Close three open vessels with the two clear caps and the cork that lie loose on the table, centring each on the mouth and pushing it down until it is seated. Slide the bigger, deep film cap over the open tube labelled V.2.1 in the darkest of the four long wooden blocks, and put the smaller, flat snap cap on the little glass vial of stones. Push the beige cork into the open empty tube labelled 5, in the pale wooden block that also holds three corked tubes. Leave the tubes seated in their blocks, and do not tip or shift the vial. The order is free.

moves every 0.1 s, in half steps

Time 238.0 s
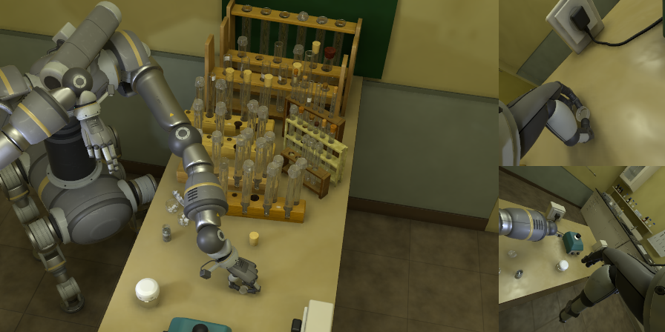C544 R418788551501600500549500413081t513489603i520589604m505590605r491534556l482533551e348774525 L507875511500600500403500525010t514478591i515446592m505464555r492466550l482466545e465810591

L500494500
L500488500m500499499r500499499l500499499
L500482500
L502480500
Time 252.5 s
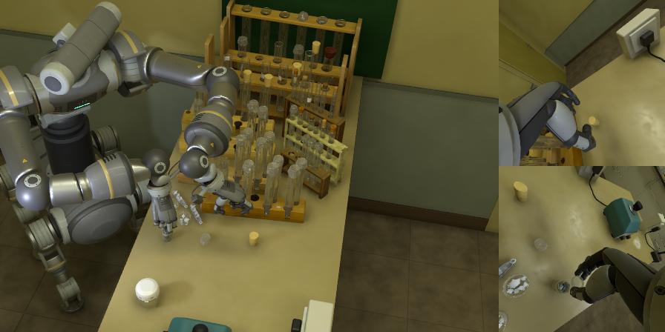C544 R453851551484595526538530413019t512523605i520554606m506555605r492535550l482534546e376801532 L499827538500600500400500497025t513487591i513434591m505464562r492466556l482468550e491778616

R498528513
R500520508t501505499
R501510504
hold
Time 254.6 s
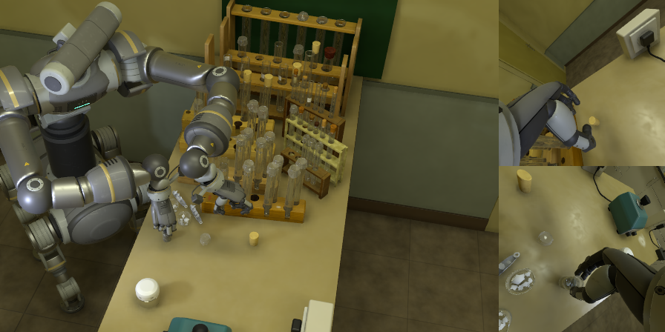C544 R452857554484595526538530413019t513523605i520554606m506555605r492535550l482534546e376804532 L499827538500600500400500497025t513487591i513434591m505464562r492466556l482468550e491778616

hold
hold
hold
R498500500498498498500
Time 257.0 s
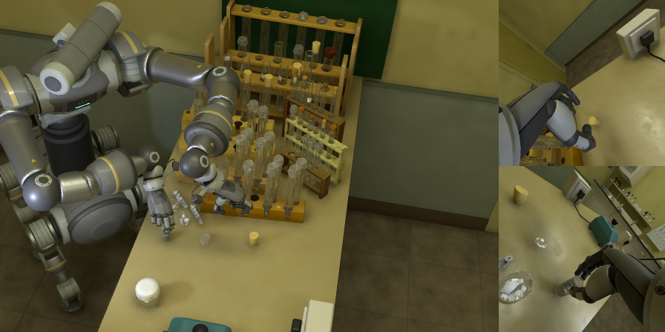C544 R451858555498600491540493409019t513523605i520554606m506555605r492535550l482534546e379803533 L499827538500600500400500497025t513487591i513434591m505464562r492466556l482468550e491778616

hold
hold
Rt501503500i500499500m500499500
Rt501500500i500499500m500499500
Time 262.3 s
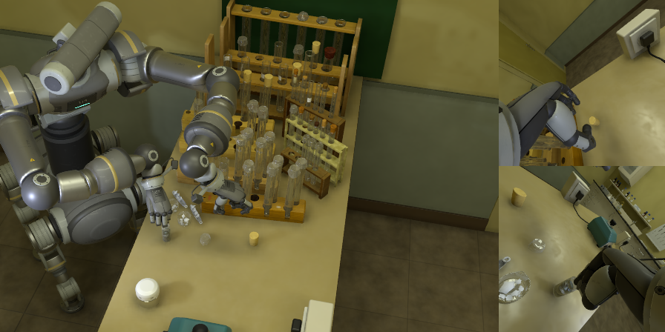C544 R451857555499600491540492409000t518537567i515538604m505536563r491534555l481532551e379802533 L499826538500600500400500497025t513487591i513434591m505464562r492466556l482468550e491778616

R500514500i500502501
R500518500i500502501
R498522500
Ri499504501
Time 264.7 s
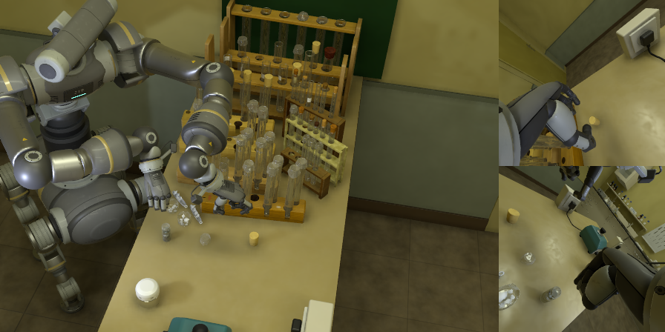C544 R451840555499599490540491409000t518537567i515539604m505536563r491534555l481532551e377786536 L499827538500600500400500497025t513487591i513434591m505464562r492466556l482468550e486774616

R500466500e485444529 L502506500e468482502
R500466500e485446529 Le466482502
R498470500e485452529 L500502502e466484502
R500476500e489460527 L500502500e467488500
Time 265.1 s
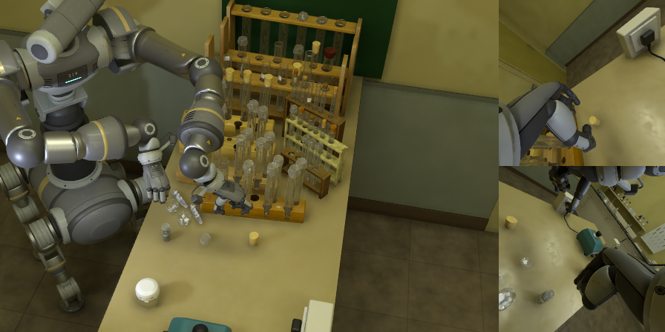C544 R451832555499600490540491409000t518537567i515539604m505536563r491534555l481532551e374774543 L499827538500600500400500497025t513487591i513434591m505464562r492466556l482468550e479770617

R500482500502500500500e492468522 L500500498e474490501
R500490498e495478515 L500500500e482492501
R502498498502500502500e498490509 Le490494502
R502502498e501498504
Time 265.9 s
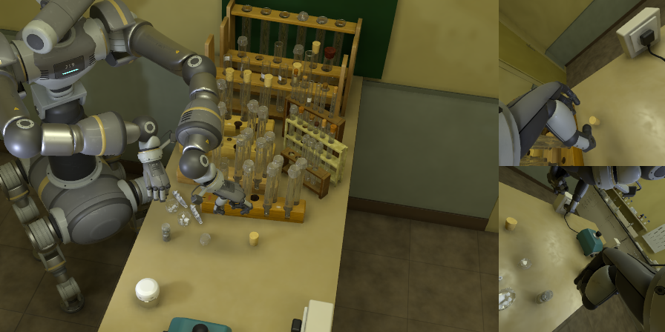C544 R451831555498600492540493409000t518537567i515539604m505536563r491534555l481532551e372769546 L499827538500600500400500497025t513487591i513434591m505464562r492466556l482468550e474769616

Lt501500501i500499502m500500501
R500500500 Lt501504506i500494508m499499510
Lt501512512i502486513m499488529
Lt502519511i505481510m499463539
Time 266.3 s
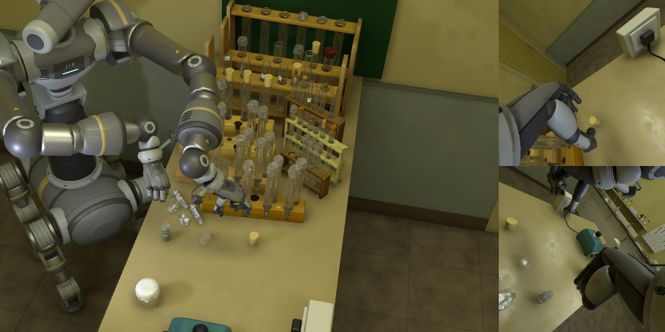C544 R451831555498600492540493409000t518537567i515539604m505536563r491534555l481532551e372769546 L499827538500600500400500497040t514494600i514423603m504459583r492466556l482468550e474769616

Lt502519506i506485504m501451531
Lt499511502m501463514
Lt498505500i503497500m501480502
Lt498502500m500491500
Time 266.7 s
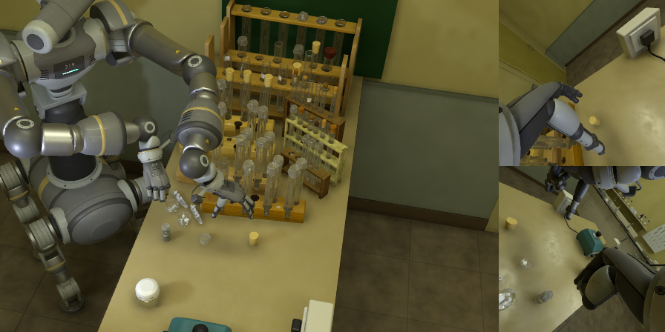C544 R451831555498600492540493409000t518537567i515539604m505536563r491534555l481532551e372769546 L499827538500600500400500497081t513509604i520411604m505415605r492466556l482468550e474769616

hold
Lm500497500
R489496498500502500500 Lt500497501i500506501m500505500
R472492491500504500500 Lt500493501i500509501m500509500
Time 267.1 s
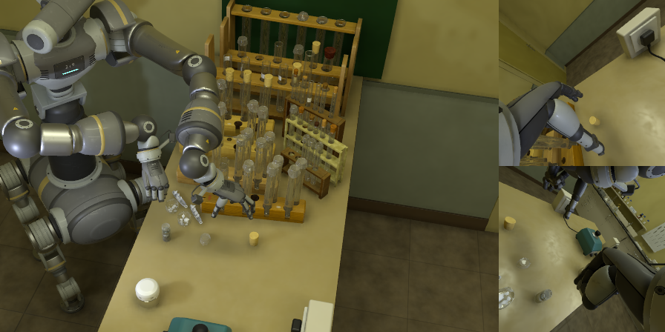C544 R449830555498600492539493408000t518537567i515539604m505536563r491534555l481532551e372769546 L499827538500600500400500497081t513509604i520415605m505414606r492466556l482468550e474769616

R448484483500508500500 Lt500490501i500511501m500511500
R427478477500512500500 Lt499489500i500510500m500511500
R416474473500512500500 L493510505t499489500i500510500m500511500
R414474473500512500500 L482528514t500489500i500510500m500511500
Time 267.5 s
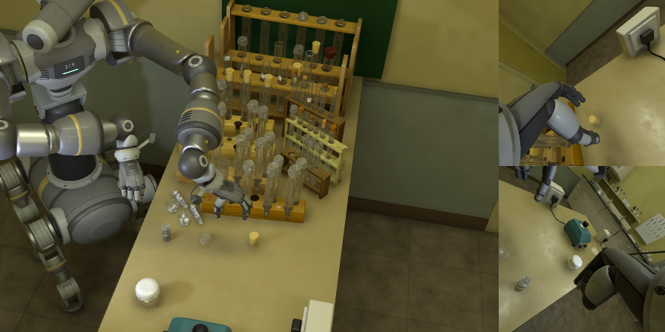C544 R433825549498600492532493405000t518537567i515539604m505536563r491534555l481532551e359766541 L498828539500600500400500497055t512495605i520428606m505428606r492466556l482468550e475769617

R416472473500514500500 L472550526500502500500t500496500i500501500m500501500
R416472473500514502500 L462568534t500494500i500501500m500502500r500500498l500499499
R414472473500514502500 L452578539t500499500i500502500m500503500r499500500l500500501
R414474473500514500500 L449580542498502500500i500500499m500501500l500500501e513528516
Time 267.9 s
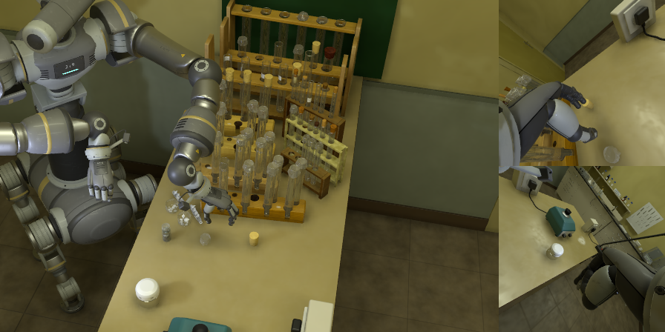C544 R415819543497600492522493403000t518537567i515539604m505536563r491534555l481532551e342762537 L489843546500600500400500498046t513490605i520431606m505432606r492466555l482467550e478774621

R420474474500512500500 L455576541t500496499i500502499m500503499r500500499l501500500e508526513
R431478478500512502500 L462566534t500499500i500501500r501500500l501500500e503528507
R446484482500510502500 L468552526t500498500e501524504
R461490487500506500500 L479538518i500501500r500500501
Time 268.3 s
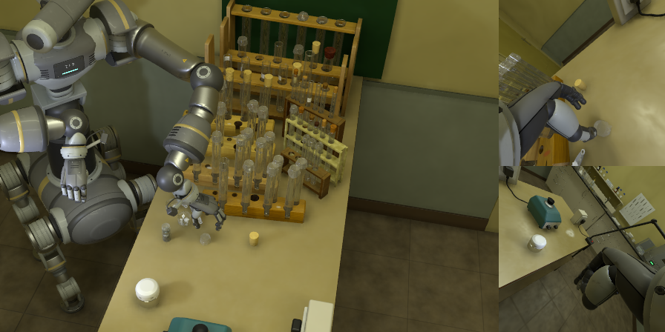C544 R401815538496600492514493401000t518537567i515539604m505536563r491534555l481532551e326760537 L481857553500600499400500499043t513488604i520432605m505434605r492466555l483467550e479780623

R476492492 L488522510i500501500
L495510505
hold
hold
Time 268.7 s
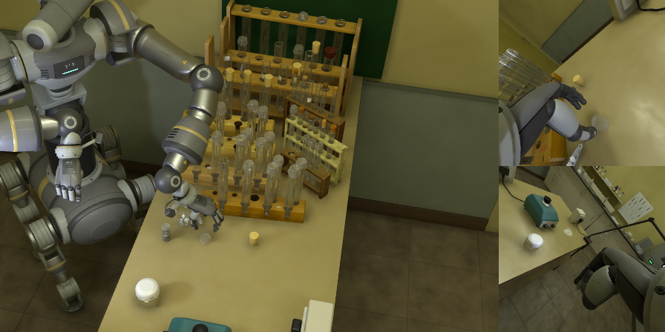C544 R399814538496600492514493401000t518537567i515539604m505536563r491534555l481532551e323759537 L480859554500600499400500499042t513488604i520433605m505434605r492466556l483467550e479782623

L500500500500502500500
hold
R500500500
L500508500
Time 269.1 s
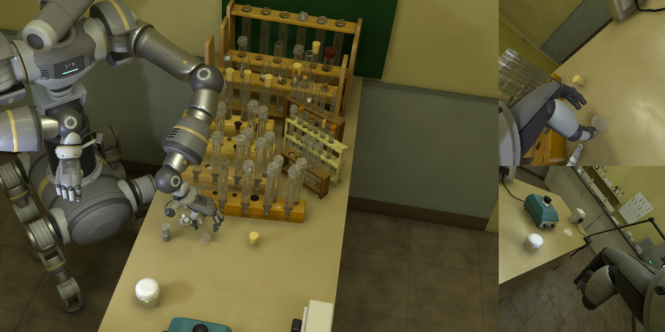C544 R399814538496600492514493401000t518537567i515539604m505536563r491534555l481532551e323760537 L480859554500600499400500500042t513488605i520433605m505434605r492466556l483467550e479782623

L500524500
L500538500502498500500
L500542500
L498536500
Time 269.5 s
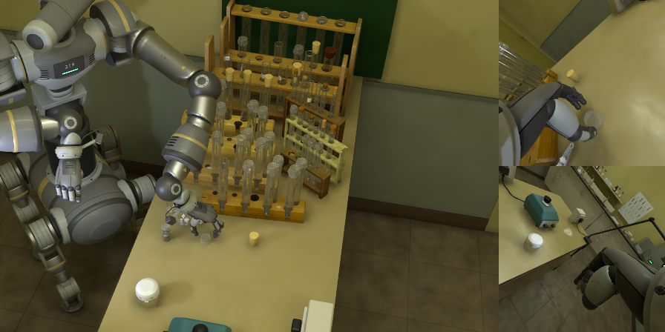C544 R399814538496600492514493401000t518537567i515539604m505536563r491534555l481532551e323760537 L479867554500600500400500499042t513488605i520433605m505434605r492466556l483467550e478786622

L498526502
L500516502
hold
hold
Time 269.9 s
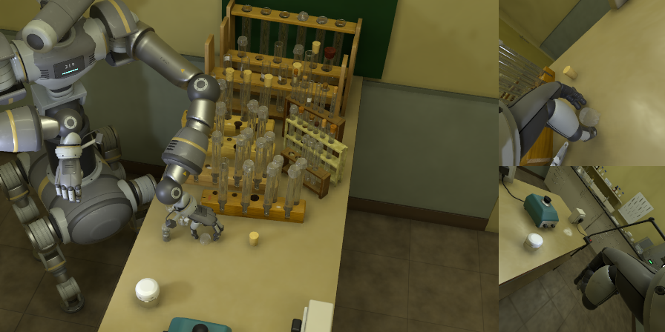C544 R399814538496600492514493401000t518537567i515539604m505536563r491534555l481532551e323760537 L479870555500600500400500499042t513488605i520433605m505434605r492466556l483467550e477789621

hold
Lt500497500i500503500m500503500
Lt500495500i500505500m500504500
Li500505500m500504500
Lt500496500i500505500m500504501
Lt500496500i500505500m500504501
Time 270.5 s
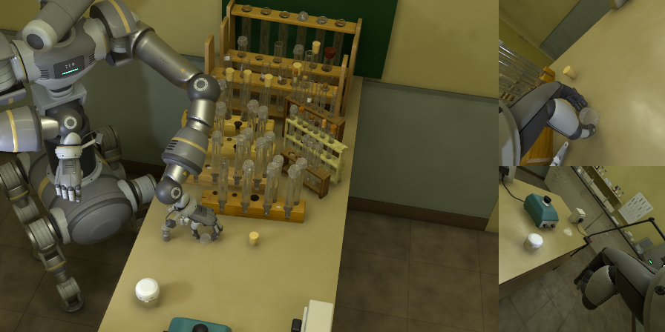C544 R399814538496600492513493401000t518537567i515539604m505536563r491534555l481532551e323760537 L479870555500600500400500499032t513483605i520439605m505438605r492466556l483467550e477789621

Lt500496500i500505500m500504500
Lt500496500i500505500m500506500
Lt500501500i499500500m500506500
hold
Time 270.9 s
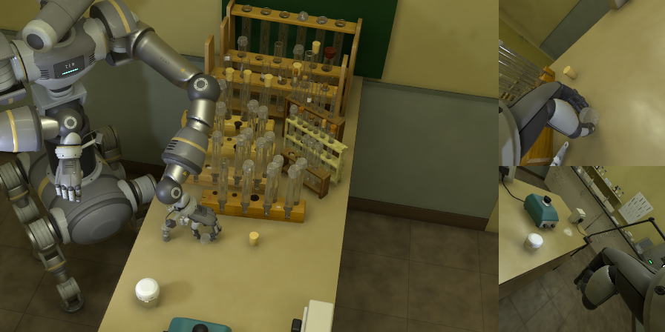C544 R399814538496600492514493401000t518537567i515539604m505536563r491534555l481532551e323760537 L479870555500600500400500499026t513482605i520442606m505444606r492466556l483467550e477789621

Lt500494499i500503499m500501499
Lt501486497i500506499m500502498r500500498l500500498
Lt501488497
Lt501489498i499506499m500504499r500500497
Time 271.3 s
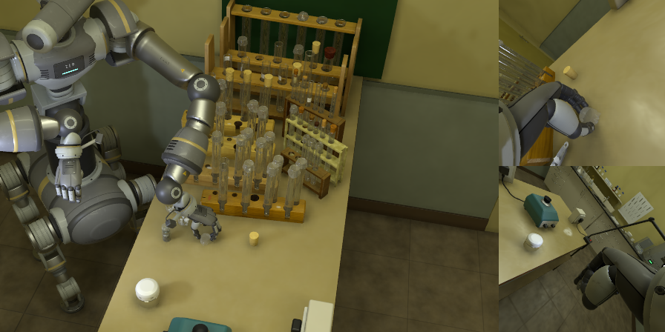C544 R399814538496600492514493401000t518537567i515539604m505536563r491534555l481532551e323760537 L479870555500600500400500499024t513480604i520442606m505443605r492466554l482467549e477789621

Li499507498m500505498l501500498
Lt501489498r500500498
Lr500500498l501500498
Lt501488497r500500498l500500498
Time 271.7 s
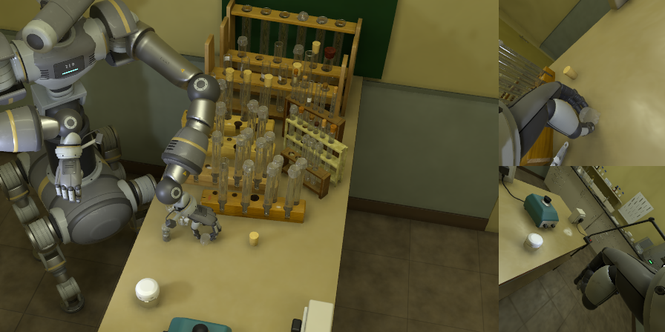C544 R399814538496600492514493401000t518537567i515539604m505536563r491534555l481532551e323760537 L479870555500600500400500499024t513480605i520443605m505444605r492466552l483467547e477789621

L500494498t501487497r500500498l500500498
L500480498i499507499r500500498l500500498e504482499
L500464500r500500498e509472502
L500448502i499508498l500499499e511466506
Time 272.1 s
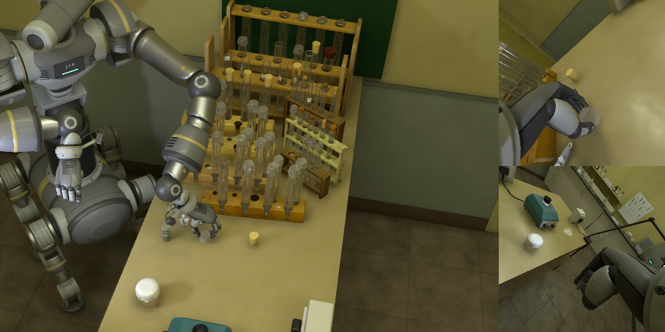C544 R399814538496600492514493401000t518537567i515539604m505536563r491534555l481532551e323760537 L479865554500600500400500499024t513480604i520442606m505444605r492466549l483467544e478785622

L501434504502500500500t501486497r499499498
L501418506504500497500
L504410509504500497500m500505498l500499499
L504406511504500497500t502486496r500499499e514444518
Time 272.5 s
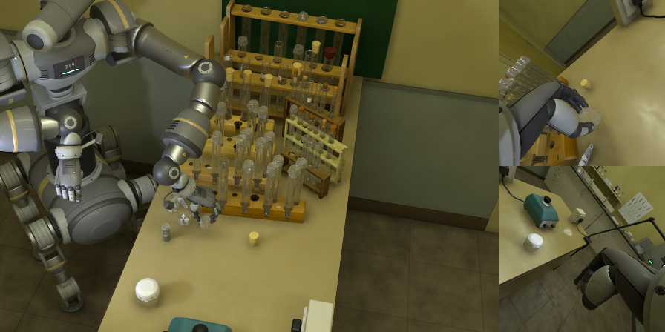C544 R399814538496600492514493401000t518537567i515539604m505536563r491534555l481532551e323760537 L480849556502600502400502499024t513480605i520443605m505444605r491465548l482466544e481776625

L505404513505500495500t502485496m500506498e511440516
L505404513505500495500i499509498r500499499l500499500e509444517
L505406513506500497500e507448517
L505404513506500497500e503448518
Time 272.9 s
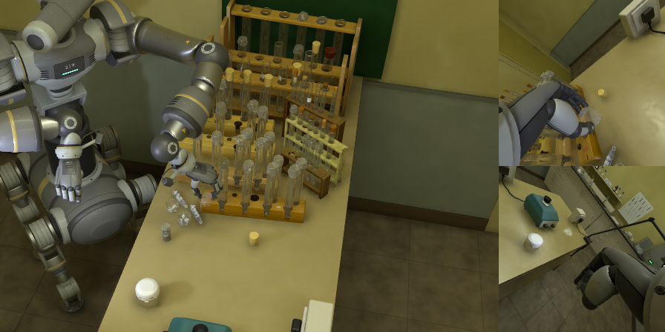C544 R399814538496600492514493401000t518537567i515539604m505536563r491534555l481532551e323760537 L481828559505600505400505499024t513479604i520443605m505444605r492464547l482465543e483764628

L505404517505500495500e501450518
L506406521507500493500e500450520
L511422535512500488500e498444521
L518442552517500483500e492428524
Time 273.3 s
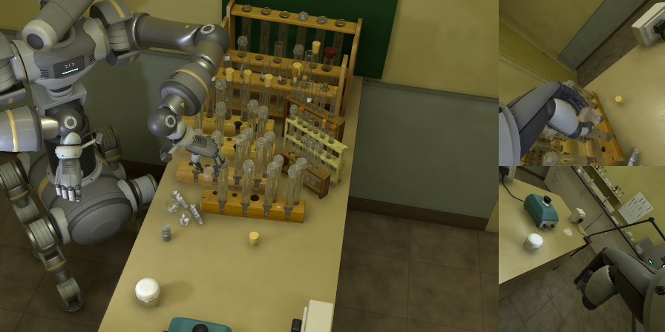C544 R399814538496600492513493401000t518537567i515539604m505536563r491534555l481532551e323760537 L483808565511599511401511500024t513479604i520443606m505444605r492464547l482465543e483752633

L520466561521500480500e490436524
L519484559519500482500e496462523
L515496548515500485500
L513502534512498490500
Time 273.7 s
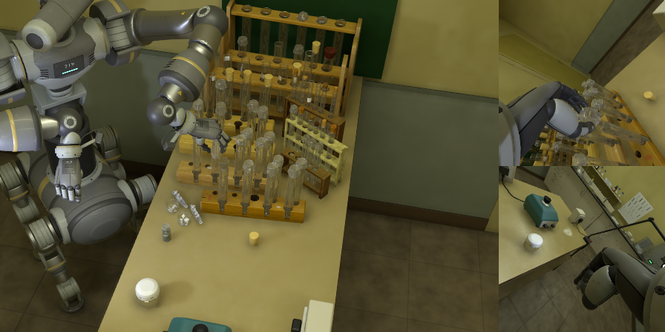C544 R399814538496600492513493401000t518537567i515539604m505536563r491534555l481532551e323759537 L487803577524594524403524502024t513479604i520443606m505444605r492464547l482465543e482743638

L508502519507498495500
L501500508504500497500
hold
hold
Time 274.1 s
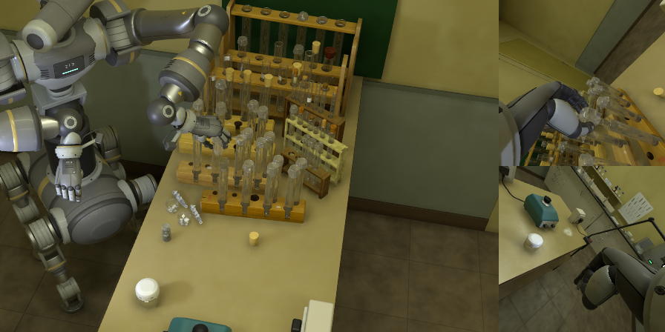C544 R399814538496600492514493401000t518537567i515539604m505536563r491534555l481532551e323759537 L488803580526593527404527503024t513479604i520443606m505444605r492464547l482465543e483743638

hold
hold
L505518503498500500500
L509538506496500503500
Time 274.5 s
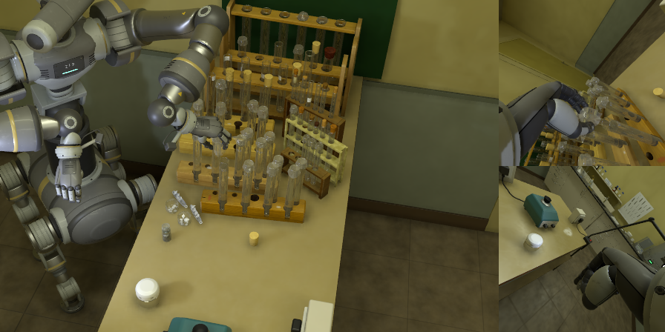C544 R399814538496600492514493401000t518537567i515539604m505536563r491534555l481532551e323759537 L488804580526593527404527503024t513479604i520443606m505444605r492464547l482465543e483744639

L512546508
L510538508498500502500
L505528507498500502500
L505518503
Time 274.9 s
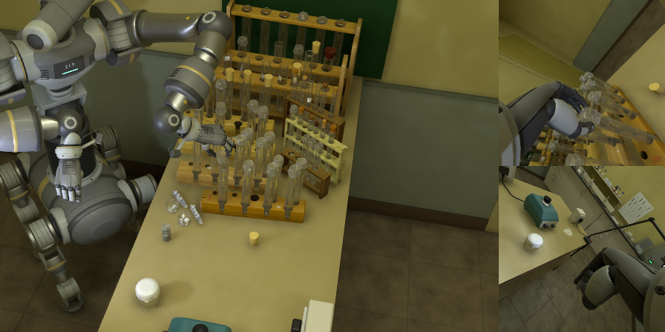C544 R399814538496600492513493401000t518537567i515539604m505536563r491534555l481532551e323760537 L490813582524594526403525502024t513479604i520443606m505444605r492464547l482465543e485748640

L502514502
L502512502
hold
L502502502
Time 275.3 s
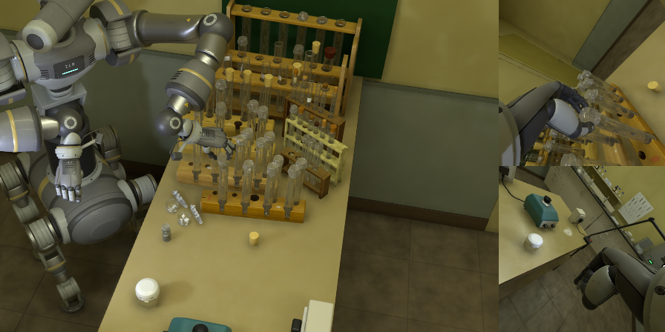C544 R399814538496600492513493401000t518537567i515539604m505536563r491534555l481532551e323760537 L491815582524594525403524502024t513479604i520443606m505444605r492464547l482465543e486750640

Le498494498
L502502500
L502500500
hold
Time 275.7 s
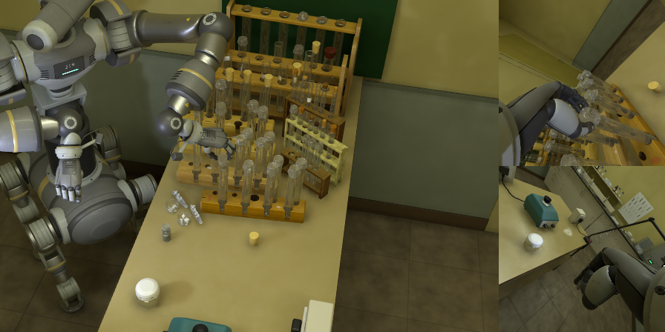C544 R399814538496600492514493401000t518537567i515539604m505536563r491534555l481532551e323760537 L491815582524594525403524502024t513479604i520443606m505444605r492464547l482465543e486749640

L500500502
L499500504
Lt502485496i498510497m500505499r500499500
L500500502
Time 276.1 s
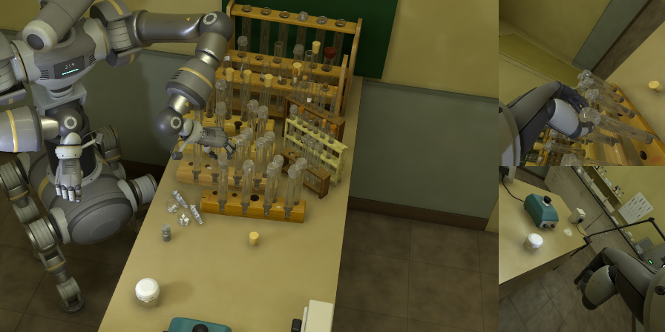C544 R399814538496600492514493401000t518537567i515539604m505536563r491534555l481532551e323760537 L491815583524594525403524502024t513479604i520443605m505444605r492464547l482465543e486749640

L502500502
L504500499
L504500499496500503500
L502500502493500507500
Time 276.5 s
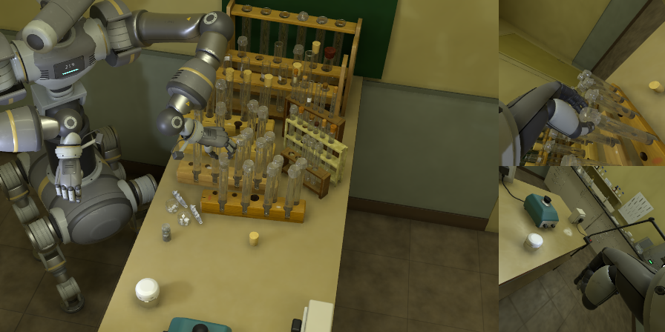C544 R399814538496600492514493401000t518537567i515539604m505536563r491534555l481532551e323760537 L491815583523594524403524502024t513479604i519443605m505444605r492464547l482465543e486749641

L503500506492500510500
L503500506490500510500
L503502504490500510500
L503502504490500510500
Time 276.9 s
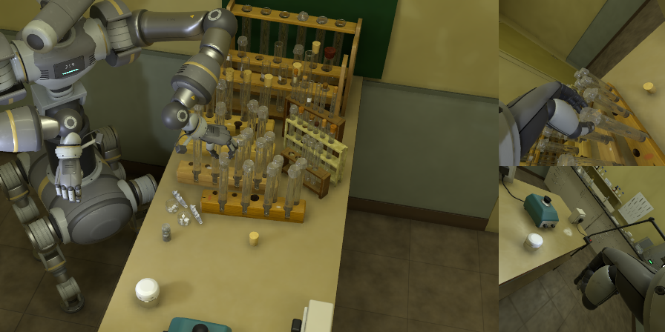C544 R399814538496600492514493401000t518537567i515539604m505536563r491534555l481532551e323760537 L492815584516597517401517500024t513479604i519443605m505444605r492464547l482465543e488750646

L503502504490500510500
L505500503490500510500
L505500503490500510500
L503502504490500510500
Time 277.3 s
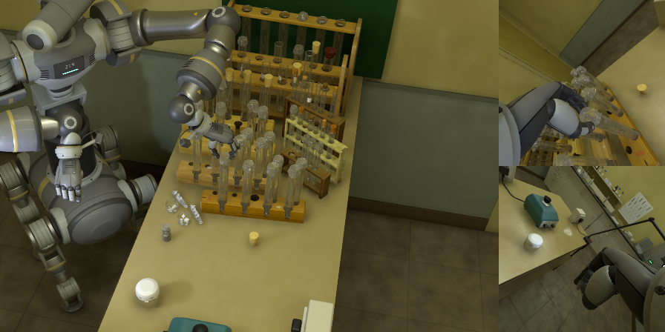C544 R399814538496600492514493401000t518537567i515539604m505536563r491534555l481532551e323760537 L492816584509599510400509499024t513479604i519443605m505444605r492464547l482465543e491751652

L503502504490500510500
L503502504490500510500
L503502504490500510500e504498524
L503502504490500512500
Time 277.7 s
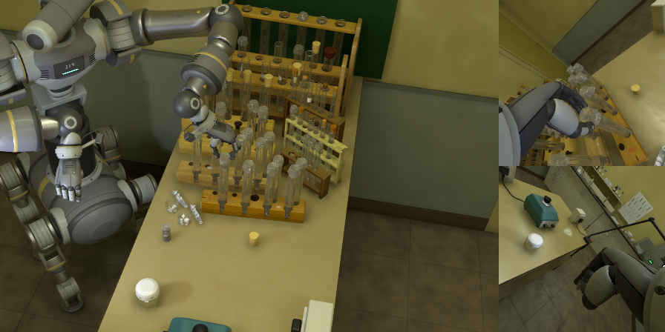C544 R399814538496600492514493401000t518537567i515539604m505536563r491534555l481532551e323760537 L493816585501600502400501499024t513479604i519443605m505444605r492464547l482465543e492752657

L505500503490500512500
L505502503490500510500
L502504502
L498504498500500500500
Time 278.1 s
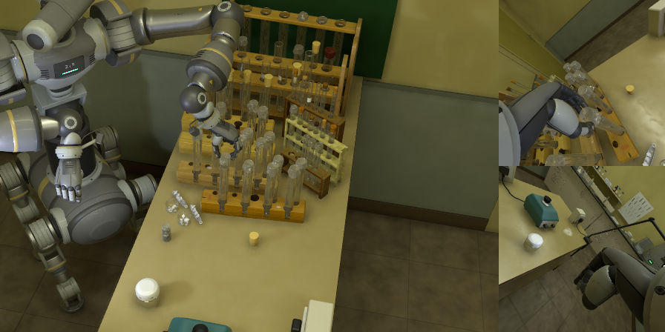C544 R399814538496600492513493401000t518537567i515539604m505536563r491534555l481532551e323760537 L493817585494600495400494499024t513479604i519443605m505444605r492464547l482465543e493754662

L498502498504500497500
L500502498505500495500
L500504498
L498504498502500498500
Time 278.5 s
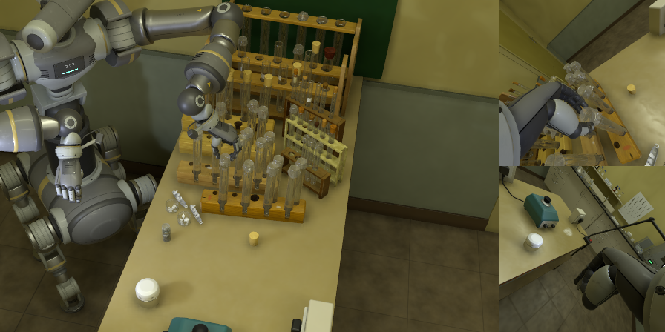C544 R399814538496600492514493401000t518537567i515539604m505536563r491534555l481532551e323760537 L493817585497600498400497499024t513479604i519443605m505444605r492464547l482465543e493753660

hold
Lt500485496
hold
hold
